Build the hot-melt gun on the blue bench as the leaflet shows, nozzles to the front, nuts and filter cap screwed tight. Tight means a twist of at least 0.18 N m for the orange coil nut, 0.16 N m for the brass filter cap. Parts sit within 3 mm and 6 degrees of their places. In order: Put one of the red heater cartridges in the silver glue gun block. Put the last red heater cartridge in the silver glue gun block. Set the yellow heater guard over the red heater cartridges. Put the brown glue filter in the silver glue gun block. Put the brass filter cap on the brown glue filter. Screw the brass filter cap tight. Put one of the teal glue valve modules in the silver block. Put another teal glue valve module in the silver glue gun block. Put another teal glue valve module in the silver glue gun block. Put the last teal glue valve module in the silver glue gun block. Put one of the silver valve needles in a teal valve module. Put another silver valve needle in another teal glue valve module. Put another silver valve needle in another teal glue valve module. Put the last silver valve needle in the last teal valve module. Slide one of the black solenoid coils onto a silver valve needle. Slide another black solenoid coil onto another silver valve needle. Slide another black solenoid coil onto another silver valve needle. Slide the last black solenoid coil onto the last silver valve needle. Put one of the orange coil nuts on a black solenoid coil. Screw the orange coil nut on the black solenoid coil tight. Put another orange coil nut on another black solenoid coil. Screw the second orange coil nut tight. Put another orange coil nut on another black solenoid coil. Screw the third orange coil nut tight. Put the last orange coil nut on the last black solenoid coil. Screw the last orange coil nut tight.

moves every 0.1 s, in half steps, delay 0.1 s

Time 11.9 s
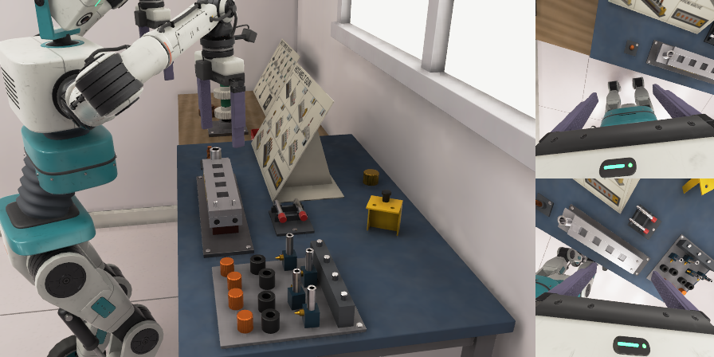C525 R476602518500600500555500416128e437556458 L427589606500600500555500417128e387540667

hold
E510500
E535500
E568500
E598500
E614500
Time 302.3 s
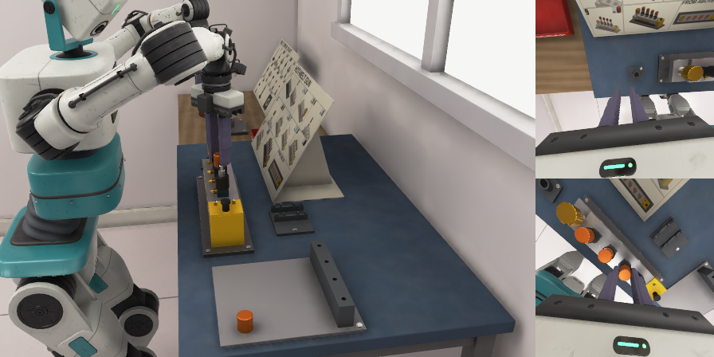C525 R473624534499600500564501423027e463543460 L453615622500600500523500403021e401569673

R502500499499606498500e480468511
R502500499499606498500
R502502499499606498500e477466514
R499502498500596500500
R500500500500580500500
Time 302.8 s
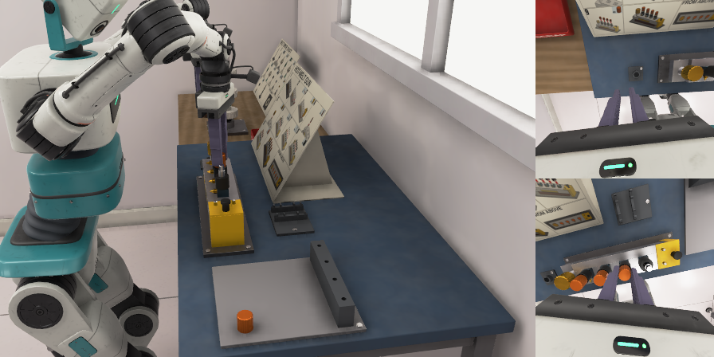C525 R473624534500600500467500406027e458535463 L453616622500600500523500403021e401569673

R500500500500562500500
R500500500500548500500e486482509
R500500500500530500500
hold
R500500500500504500500
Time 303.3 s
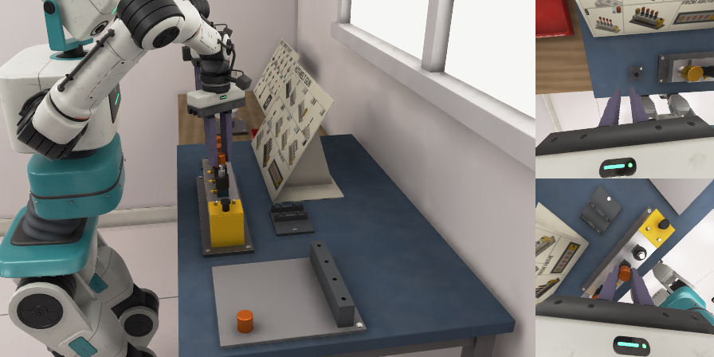C525 R473624534500600500424500435027e455530465 L453616622500600500523500403021e401569673

hold
R500500500500502500515
R500500500500502500510
hold
hold
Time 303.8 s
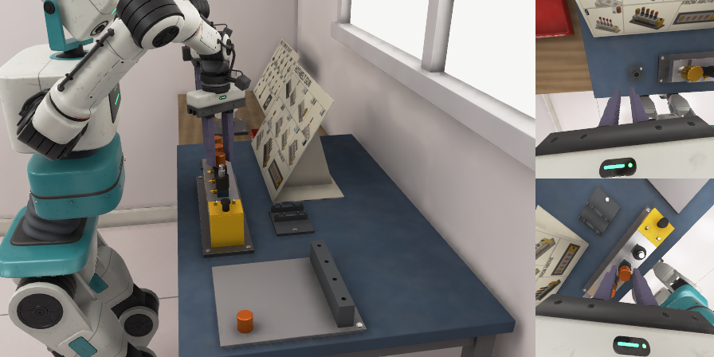C525 R473624534500600500423500437042e455530466 L453616622500600500523500403021e401569673

hold
hold
hold
R500488500
R499472498
R501460491
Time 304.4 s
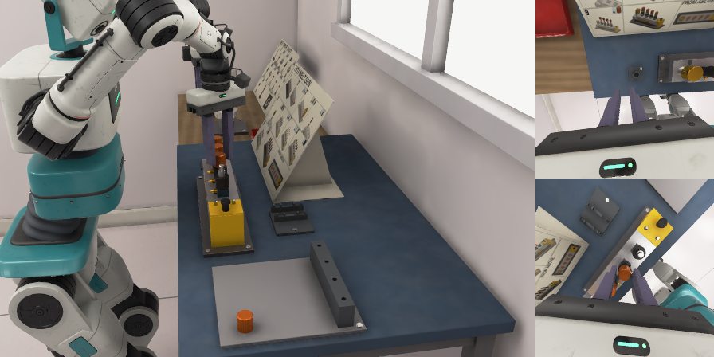C525 R473622534500600500422500437037e454530465 L453616622500600500523500403021e401569673

R504458480500498500500
R505470471500478500500
R506486462500452500504e496514457
R510498440500428500500e498528437
R515502417498412501500e498544417
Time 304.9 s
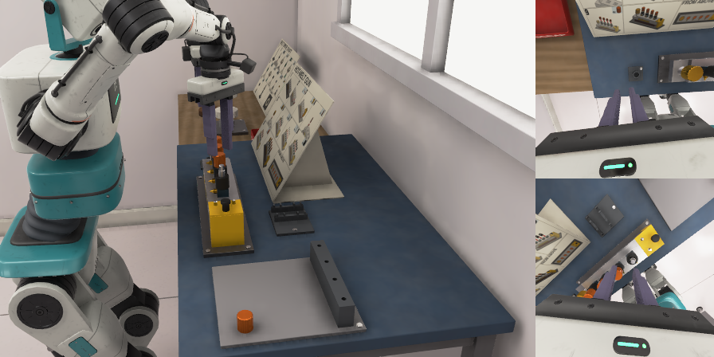C525 R474614526500600501441501419037e452530457 L453616623500600500523500403021e401569673

R517510399498406501500e490556406
R518516389498406501500e478562402
R517520387498412501500e468566405
R517524387497416499500e463568415
R519528386497420499500e456568424
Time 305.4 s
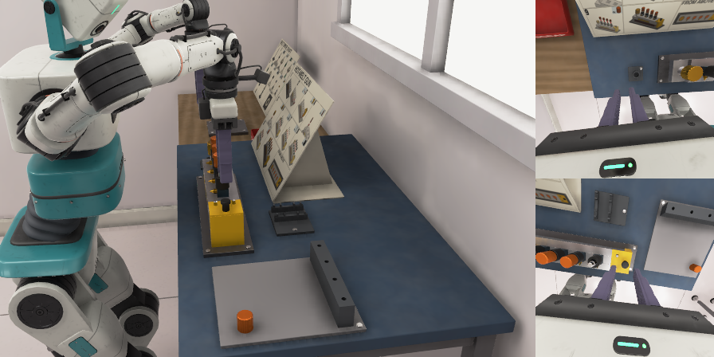C525 R479618497500600501524501403041e447546431 L453616622500600500523500403021e401569673

R519530386498422501500e453566435
R519532386496422501500e451566442
R520534388497422499500e451562453
R520536388497420499500e449558460
R518538389497418499500
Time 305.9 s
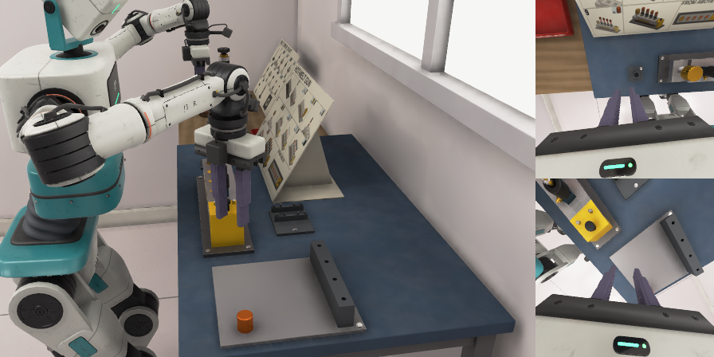C525 R484627465500600502584501446041e433566412 L453615622500600500523500403021e401569673

R518544391497426499500
R519546393496440499500
R517550399496464499500
R516554408497486499500
R512550435
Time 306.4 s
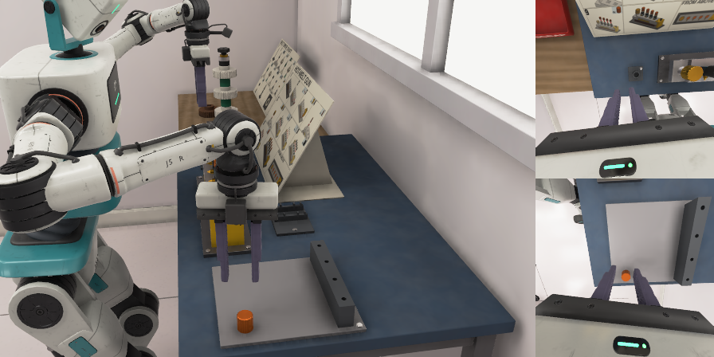C525 R488640436499600501600501497041e421579406 L453616622500600500523500403021e401569673

R508538466
R506520485
hold
hold
hold
hold
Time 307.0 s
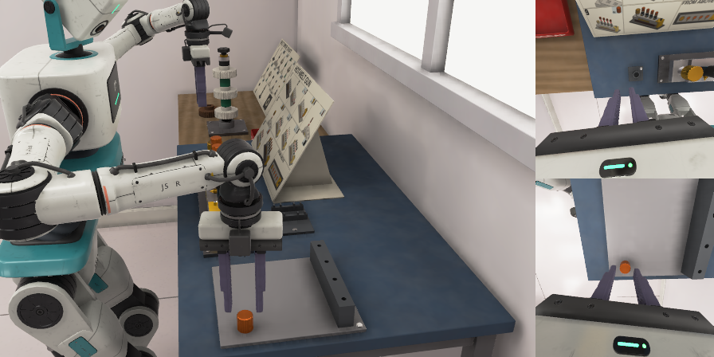C525 R489646429500600500600500497041e418582405 L453616622500600500523500403021e401569673

R501510502
R501520502
R500528500
R500532500
R501530502
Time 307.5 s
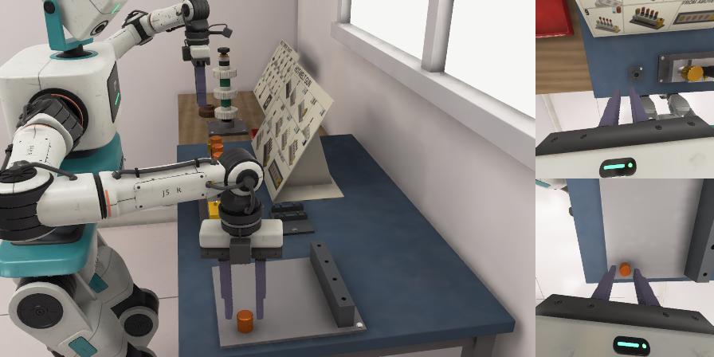C525 R490651429500600500600500497041e419582405 L453616622500600500523500403021e401569673

R501522502500500500460
R500512500
hold
hold
hold
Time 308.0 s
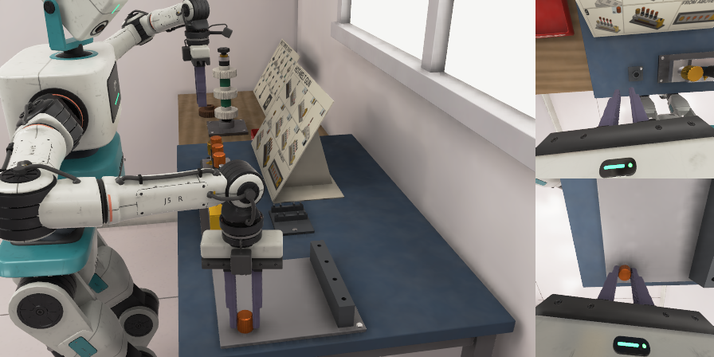C525 R490655429500600500600500497027e419582405 L453616622500600500523500403021e401569673

hold
R500496500
R500486506
R498476513500498500500
R497472524500488500500
R495470535500474500500
